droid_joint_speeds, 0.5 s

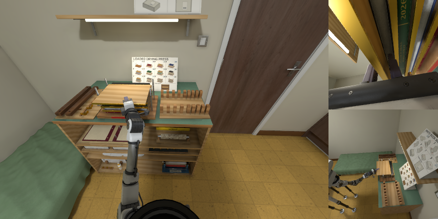R joints -60 27 47 123 10 -55 -115, 822 225 160, 91 42 -1, -1 0 -100, 24. Torso joints 608. Base. Head 0 39. Camera 256 0 551, 78 0 -63, 0 -100 0

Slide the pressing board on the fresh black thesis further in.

[-0.19, -0.19, 0.00, 0.23, -0.17, -0.02, 0.23, 0.78, 0.000, 0.000, 0.000, 0.000, 0.00, 0.00]
